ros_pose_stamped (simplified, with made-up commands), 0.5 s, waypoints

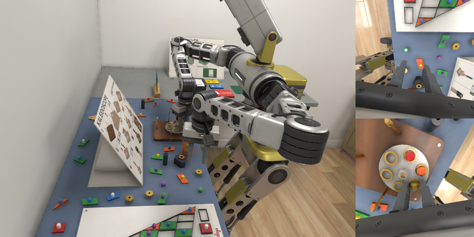R 287 -120 49, 0 0 -100, -84 -53 0, 22. L 301 251 152, 0 0 -100, 98 -22 0, 35. Base. Camera 489 899 675, -15 -86 -49, -99 12 9
right_pose: {position: {x: 0.2866, y: -0.1204, z: 0.0491}, orientation: {x: 0.876, y: -0.482, z: -0.001, w: 0.002}}
right_gripper: {position: 0.0222}
left_pose: {position: {x: 0.3005, y: 0.2506, z: 0.1516}, orientation: {x: 0.781, y: 0.624, z: 0.001, w: 0.000}}
left_gripper: {position: 0.0352}
base: {forward: 0.0000, left: 0.0000, turn_left: 0.000}

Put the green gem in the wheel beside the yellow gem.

right_pose: {position: {x: 0.2874, y: -0.1347, z: 0.0805}, orientation: {x: 0.870, y: -0.493, z: -0.001, w: 0.002}}
right_gripper: {position: 0.0252}
left_pose: {position: {x: 0.2897, y: 0.2511, z: 0.1171}, orientation: {x: 0.813, y: 0.582, z: 0.001, w: -0.001}}
left_gripper: {position: 0.0322}
base: {forward: -0.0001, left: 0.0000, turn_left: 0.000}
